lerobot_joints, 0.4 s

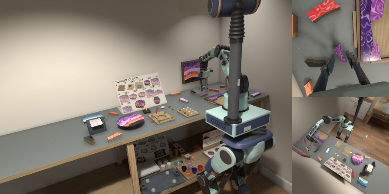R joints 32 61 20 54 -19 69 67, 635 -263 63, -1 1 -100, -99 -13 1, 45. Torso joints 363. Base. Camera -759 875 648, 88 -35 -33, -40 -91 -11
{"j1.pos": 32.3, "j2.pos": 61.1, "j3.pos": 20.0, "j4.pos": 53.5, "j5.pos": -18.7, "j6.pos": 68.7, "j7.pos": 67.2, "grip.pos": 33, "t1.pos": 363.1, "forward.pos": 0.0, "left.pos": 0.0, "turn_left.pos": 0.0}

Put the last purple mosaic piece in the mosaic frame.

{"j1.pos": 32.1, "j2.pos": 61.4, "j3.pos": 20.1, "j4.pos": 53.0, "j5.pos": -18.8, "j6.pos": 68.9, "j7.pos": 66.8, "grip.pos": 33, "t1.pos": 363.1, "forward.pos": 0.0, "left.pos": 0.2, "turn_left.pos": 0.0}
